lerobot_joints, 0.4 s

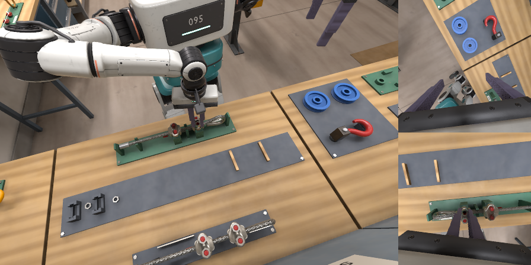R joints 120 30 -113 120 -71 72 103, 357 -102 95, 0 0 -100, -37 -93 0, 18. L joints 144 66 -105 110 -56 115 -70, 327 327 300, 0 0 -100, 88 -47 0, 128. Torso joints 341. Base. Camera 683 -216 646, -46 16 -87, 42 91 -5
{"right_j1.pos": 119.9, "right_j2.pos": 30.3, "right_j3.pos": -113.3, "right_j4.pos": 119.9, "right_j5.pos": -70.6, "right_j6.pos": 72.1, "right_j7.pos": 103.2, "right_grip.pos": 14, "left_j1.pos": 144.4, "left_j2.pos": 66.3, "left_j3.pos": -105.0, "left_j4.pos": 110.1, "left_j5.pos": -56.2, "left_j6.pos": 114.8, "left_j7.pos": -69.6, "left_grip.pos": 100, "t1.pos": 341.3, "forward.pos": 0.0, "left.pos": 0.0, "turn_left.pos": 0.0}

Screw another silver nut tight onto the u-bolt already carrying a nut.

{"right_j1.pos": 121.1, "right_j2.pos": 29.9, "right_j3.pos": -114.4, "right_j4.pos": 119.9, "right_j5.pos": -69.7, "right_j6.pos": 71.1, "right_j7.pos": 118.4, "right_grip.pos": 26, "left_j1.pos": 144.4, "left_j2.pos": 66.3, "left_j3.pos": -105.0, "left_j4.pos": 110.1, "left_j5.pos": -56.2, "left_j6.pos": 114.8, "left_j7.pos": -69.6, "left_grip.pos": 100, "t1.pos": 341.3, "forward.pos": 0.0, "left.pos": 0.0, "turn_left.pos": 0.0}
